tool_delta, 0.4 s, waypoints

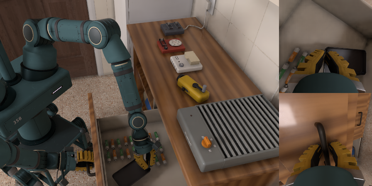R -191 844 514, 92 34 21, -33 94 -7, 22. L 27 872 518, 20 86 -47, -83 -10 -54, 0. Camera 944, 0 68 73, 100 0 0

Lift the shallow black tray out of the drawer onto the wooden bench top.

R500500501500500500498 L502499487500501498500
